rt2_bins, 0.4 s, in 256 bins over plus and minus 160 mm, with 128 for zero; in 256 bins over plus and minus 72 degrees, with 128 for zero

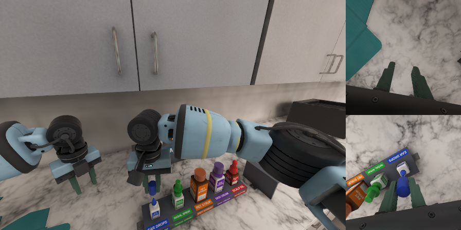R 454 62 143, 0 -1 -100, -11 99 -1, 23. L 482 292 118, 1 0 -100, 78 -62 1, 34. Base. Camera 198 0 473, 94 0 -34, 0 -100 0

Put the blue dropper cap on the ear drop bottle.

0 128 130 127 129 128 130 214 128 128 128 128 128 128 177 128 128 128
